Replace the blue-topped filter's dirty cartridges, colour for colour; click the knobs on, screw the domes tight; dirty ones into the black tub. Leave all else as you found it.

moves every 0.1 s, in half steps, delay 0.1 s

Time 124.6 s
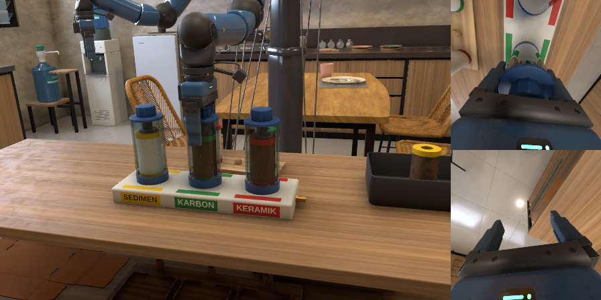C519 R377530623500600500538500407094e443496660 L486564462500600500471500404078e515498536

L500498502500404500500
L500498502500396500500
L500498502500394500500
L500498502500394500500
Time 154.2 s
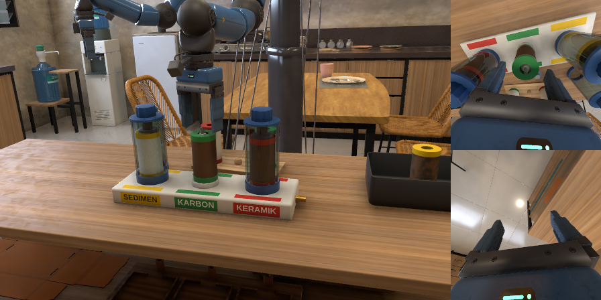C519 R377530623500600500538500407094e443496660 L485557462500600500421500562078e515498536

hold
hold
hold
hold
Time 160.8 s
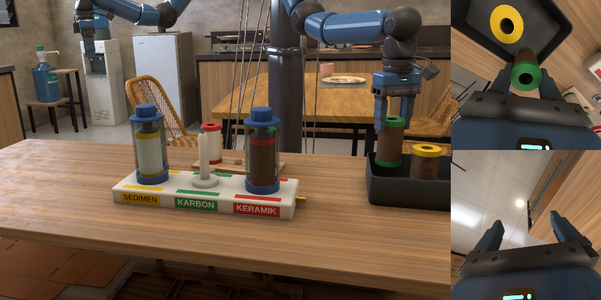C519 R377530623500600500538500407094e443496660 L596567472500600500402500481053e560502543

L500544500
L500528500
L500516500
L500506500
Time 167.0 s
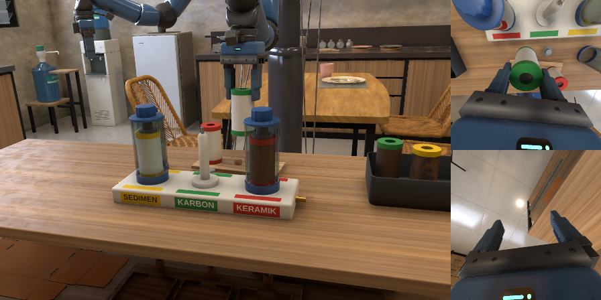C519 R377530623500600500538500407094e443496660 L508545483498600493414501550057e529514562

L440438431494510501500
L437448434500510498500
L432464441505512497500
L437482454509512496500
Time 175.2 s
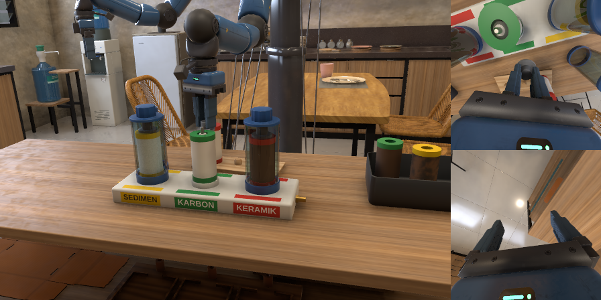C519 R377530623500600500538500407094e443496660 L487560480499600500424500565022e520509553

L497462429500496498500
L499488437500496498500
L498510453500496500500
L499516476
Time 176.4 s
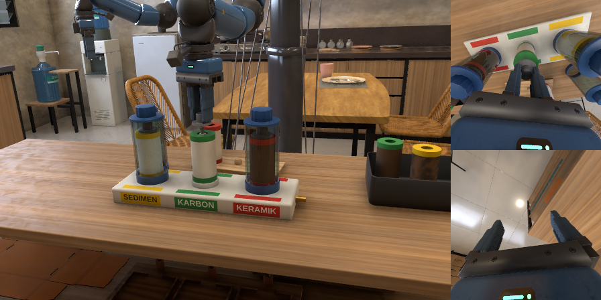C519 R377530623500600500538500407094e443496660 L486553462500600500422500562022e515498537

hold
L500498500
hold
L500500500
L500506500
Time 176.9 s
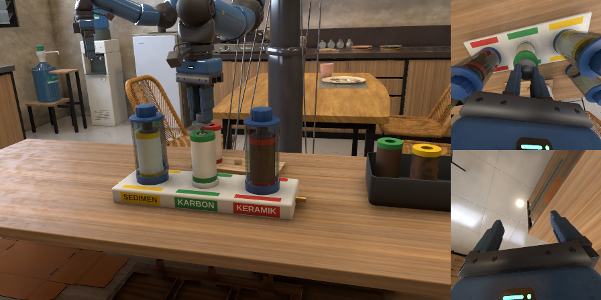C519 R377530623500600500538500407094e443496660 L486553462500600500422500562022e515498536

L502512502
L502518502
L500520502
L500518500
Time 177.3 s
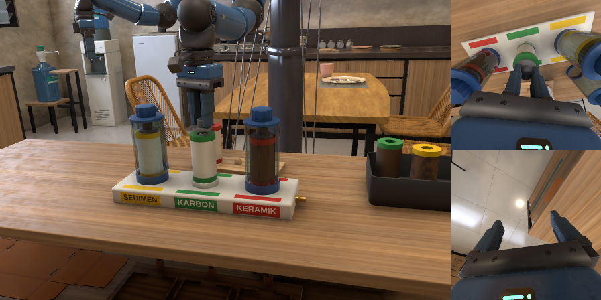C519 R377530623500600500538500407094e443496660 L486556462500600500422500562022e515498537

L500518500
hold
hold
hold
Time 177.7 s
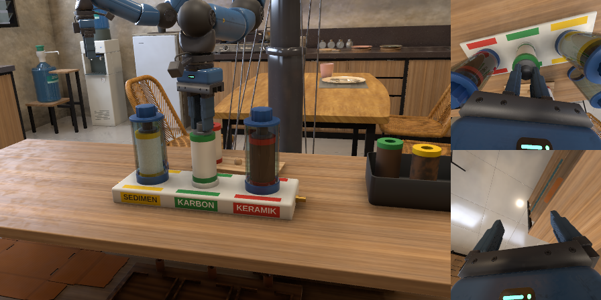C519 R377530623500600500538500407094e443496660 L486558462500600500422500562022e515498537

hold
L500518502
L500528502
L500538502
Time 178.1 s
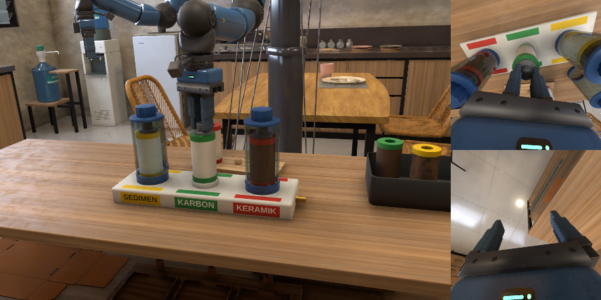C519 R377530623500600500538500407094e443496660 L486558462500600499422500562022e515498536

L502544502
L502546502
hold
hold
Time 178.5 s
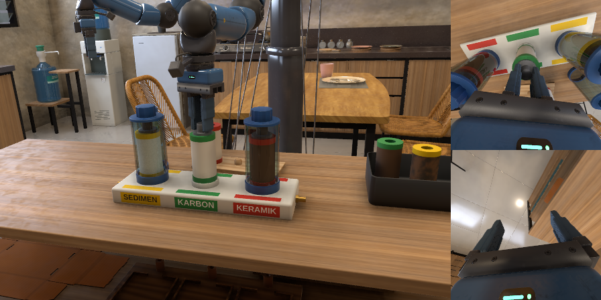C519 R377530624500600499538499407094e443496660 L486558462499600498422501562023e515498536

L500518502
L500496502
L500490502
hold
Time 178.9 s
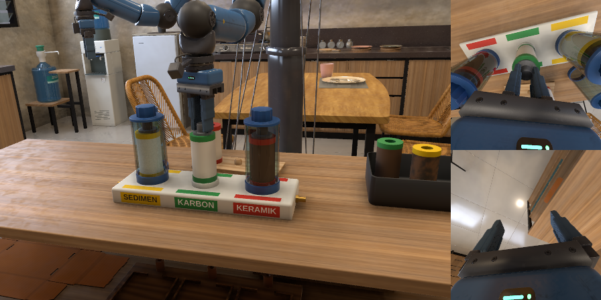C519 R377531622500600500538500407094e443496660 L486558462500600500422500562022e515499537

hold
hold
L500490500498500502540
L500490502500500502540
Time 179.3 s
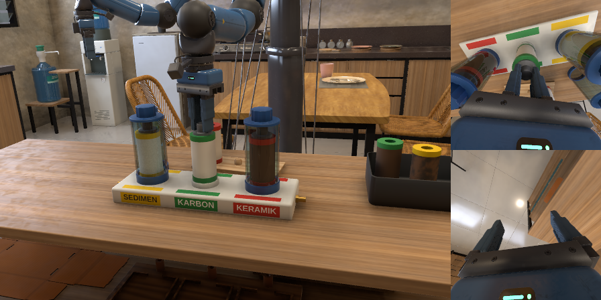C519 R377530623500600500538500407094e443496660 L486558462500600500422500562022e515498537

L500490502500500500540
L500490502500500500540
L500490502498500500540
L503498503500500500540
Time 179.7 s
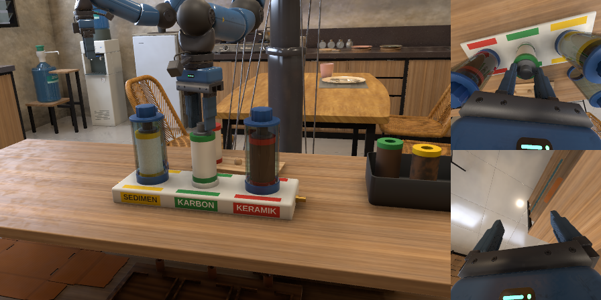C519 R377530623500600500538500407094e443496660 L486557462500600500422500562044e515498537

L500502502500500500540
L500504498500500500532
hold
hold
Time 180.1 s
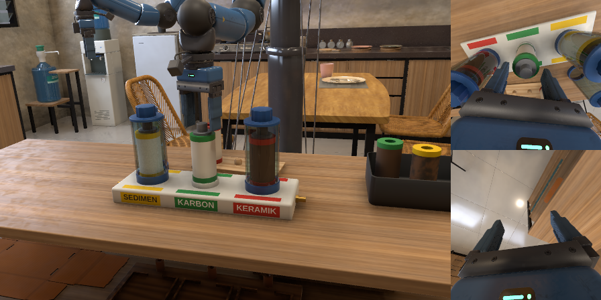C519 R377530623500600500538500407094e443496660 L486557462500600500422500562072e515499537

hold
hold
L500494502
L500476502
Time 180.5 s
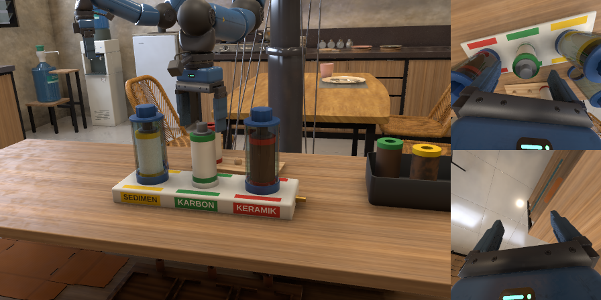C519 R377530623500600500538500407094e443496660 L486557462500600500422500562094e515499537

L498460502
L492456512500502500500
L481462527502506500500
L463476547502514500500
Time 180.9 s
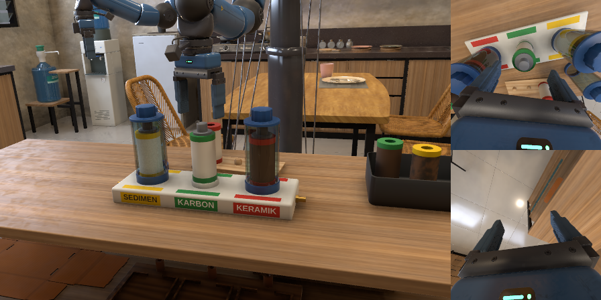C519 R377530623500600500538500407094e443496660 L485549464500600500423500563094e515499538

L449488564500518502500
L441498578500520502500
L438504581500522500500
L438508581502522500500
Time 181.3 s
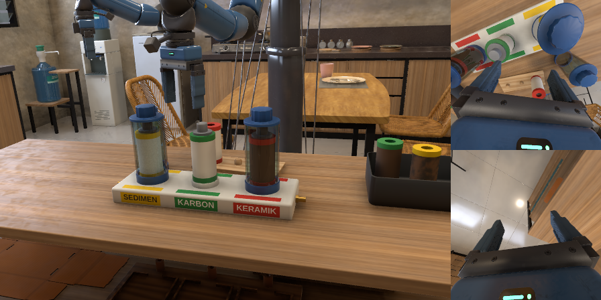C519 R377530623500600500538500407094e443496660 L473547479499600500432500573094e513504546

L438508581502522500500
L438508581500522500500
L438510581500522502500
L441514578500522502500
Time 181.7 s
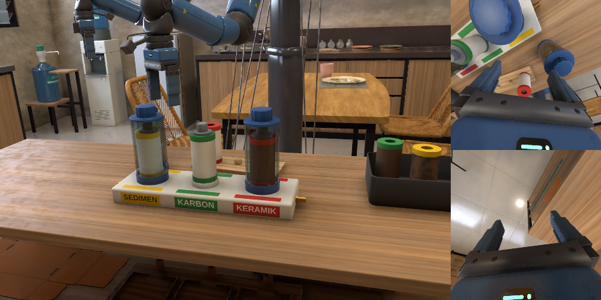C519 R377530623500600500538500407094e443496660 L459549497500600500446500584094e509507556

L446516571500520500500
L459514554500516500500
L473512535500510500500
L487506517
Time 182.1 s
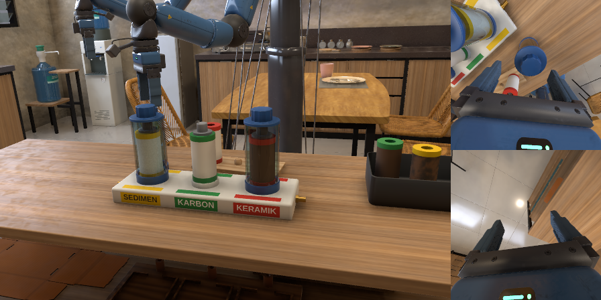C519 R377530623500600500538500407094e443496660 L449552511500600500458500591094e507509563

hold
hold
hold
L500500500
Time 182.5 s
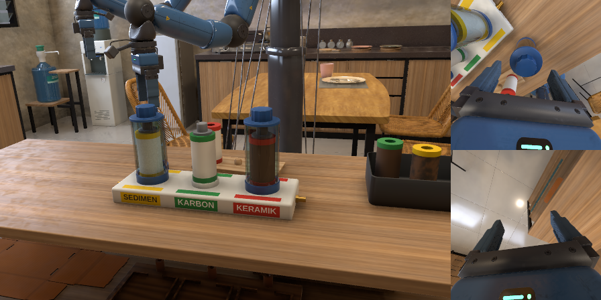C519 R377530623500600500538500407094e443496660 L448553512500600500458500591094e507509564

L500514500
L500538500
L500564500
L500584500
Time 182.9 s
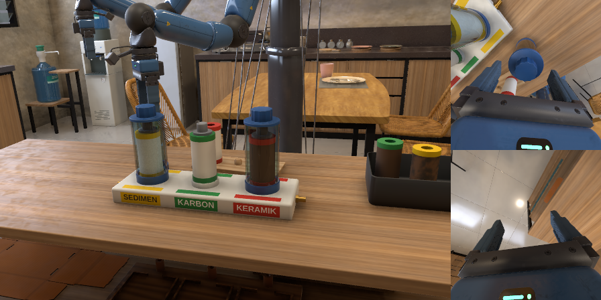C519 R377530623500600500538500407094e443496660 L447558512500600500458500591094e507510564

L500580500
L500560502
L500534502
hold
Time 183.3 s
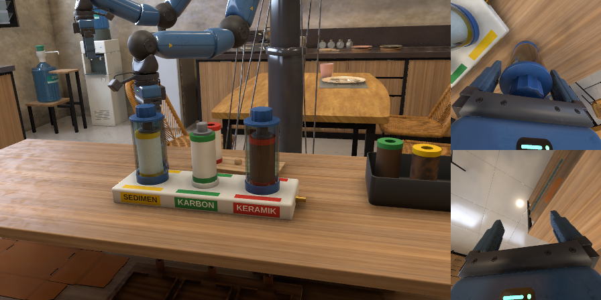C519 R377530623500600500538500407094e443496660 L447574512500600500458500591094e508510565

L500500500
hold
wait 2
L500500500502502500460
L500500500502502500460
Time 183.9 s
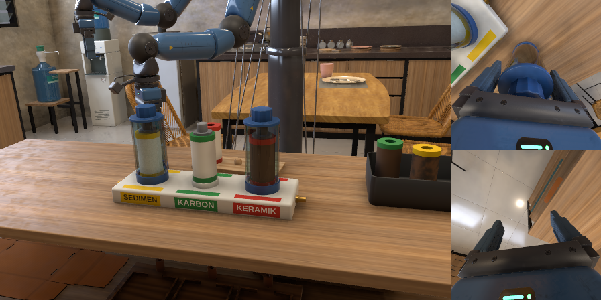C519 R377530623500600500538500407094e443496660 L447575512500600500458500591094e508510565

L500498500500500500460
hold
hold
L502500500500500500460
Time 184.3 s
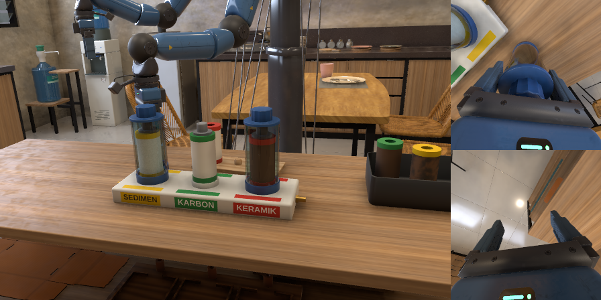C519 R377530623500600500538500407094e443496660 L447575512500600500459500591080e507510564

L502496500500500500490
L502476500500500500490
L503450497498498500490
L517430486496494501500
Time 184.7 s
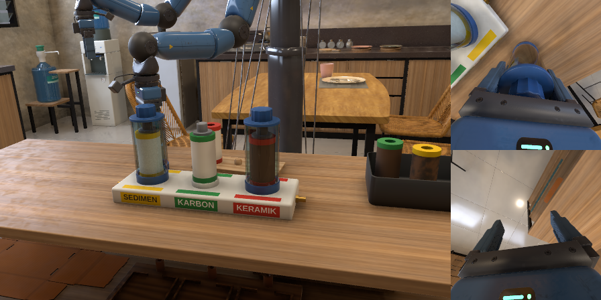C519 R377530623500600500538500407094e443496660 L448573512500600500459500591079e508510564

L535420474494490499500
L549418463490486500500
L560422454488484501500
L563424451488482501500
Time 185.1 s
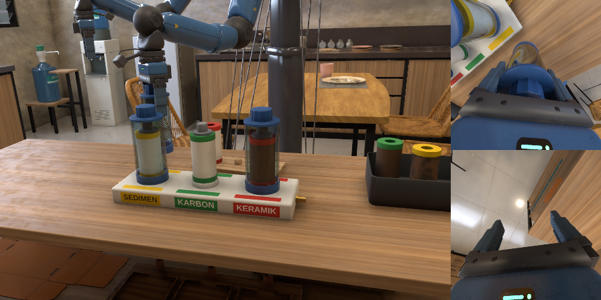C519 R377530623500600500538500407094e443496660 L454556506499600495452504588079e511511565

L565426449486480501500
L562428446484480501500
L559428440486480503500
L553430433487480505500
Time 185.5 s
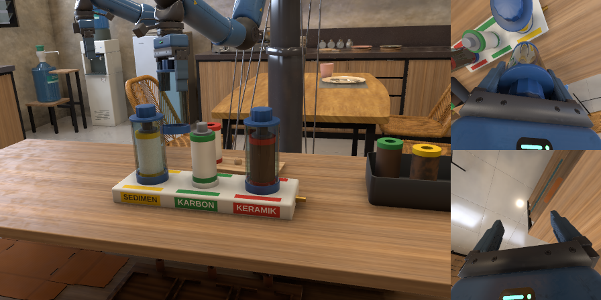C519 R377530623500600500538500407094e443496660 L468540495499599484440512579079e515512563

L547436426489480506500
L543450417493478508500
L538464412499478506500
L532486423509482504500
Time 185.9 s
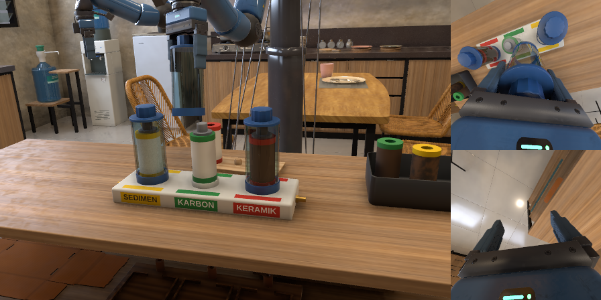C519 R377530623500600500538500407094e443496660 L479527479498597477428514568079e515508553

L526506439519484502500
L519530457522488499500
L512544471524490497500
L505550485520494498500
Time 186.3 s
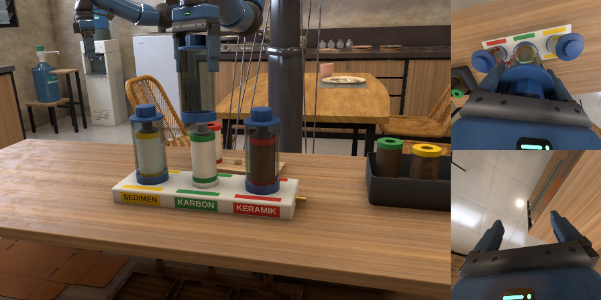C519 R377530623500600500538500407094e443496660 L485528465498599489420505559079e515500539

L500552492512496499500
L502564498
L500574502502500500500
L500582502
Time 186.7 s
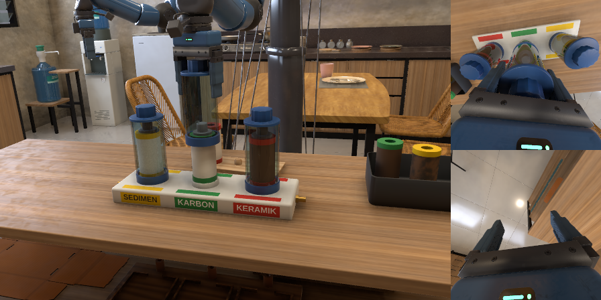C519 R377530623500600500538500407094e443496660 L486541462500600500417500556079e515497535

L500580500
L500566500498500500500
L500546500
L500530502
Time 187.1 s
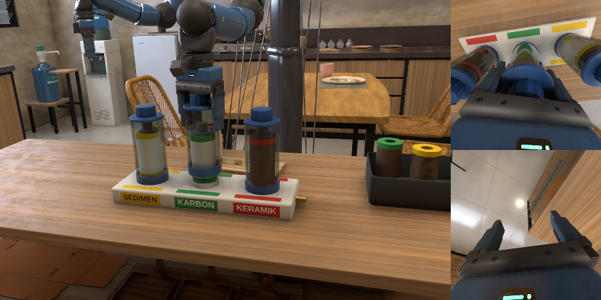C519 R377530623500600500538500407094e443496660 L486558462500600501418500557079e515498536

L500516502
L500506500
hold
hold
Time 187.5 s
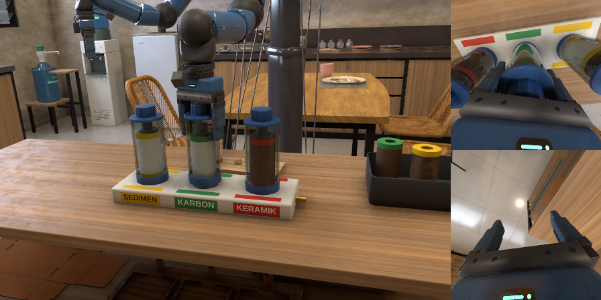C519 R377530623500600500538500407094e443496660 L486562462500600500418500557079e515498536

hold
L500506500500544500500
L500506500500586500500
L500506500500602500500
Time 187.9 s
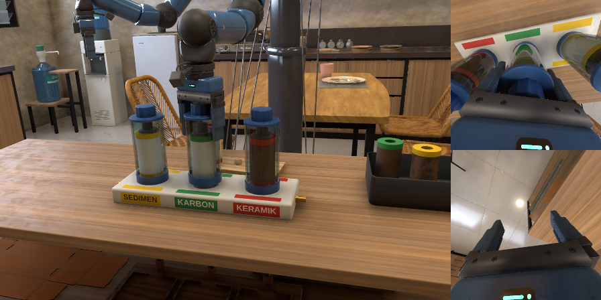C519 R377530623500600500538500407094e443496660 L486562462500600500426500567079e515498536

L500506500500604500500
L500506500500604500500
L500506500500604500500
L500506500500604500500
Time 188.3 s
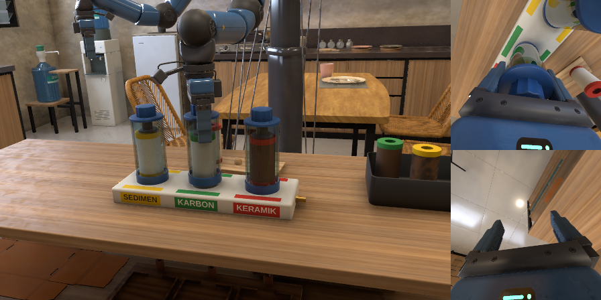C519 R377530623500600500538500407094e443496660 L486562462500600500493500600079e515498536

L500506500500604502500
L500506500500604502500
L500506500500604502500
L500506500500604502500
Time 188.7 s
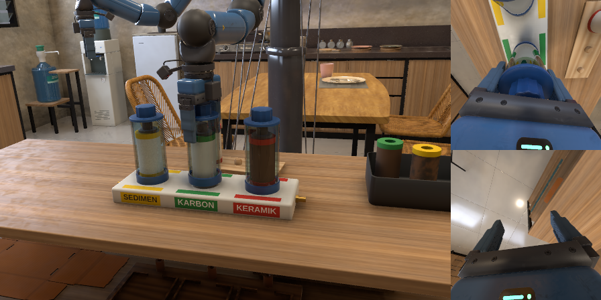C519 R377530623500600500538500407094e443496660 L486562462500600500565500576079e515498536

L500506500500606502500
L500506500500604502500
L500506500500604502500
L500506500500604502500
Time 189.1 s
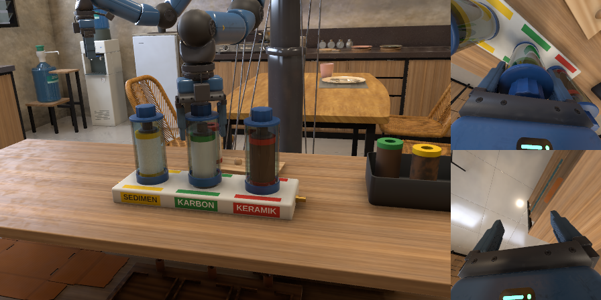C519 R377530623500600500538500407094e443496660 L486563462500600500600500508079e515498536

L500506500500604500500
L500506500502604500500
L500506500502604500500
L500506500502604500500
